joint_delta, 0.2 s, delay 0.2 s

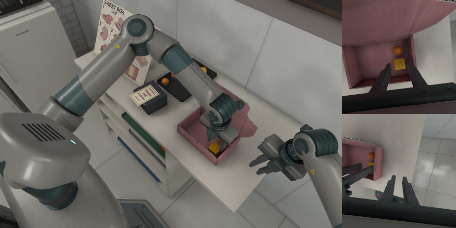R joints 98 56 -82 112 -73 89 -121, 542 -252 111, 0 26 -97, -1 -97 -26, 22. L joints 114 4 -107 101 -79 72 -87, 544 -84 60, 15 0 -99, 0 -100 0, 49. Torso joints 557. Camera 128 -266 819, 41 43 -80, 72 -69 0

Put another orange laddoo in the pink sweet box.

R499500500500499499500500 L542637495596515515452500
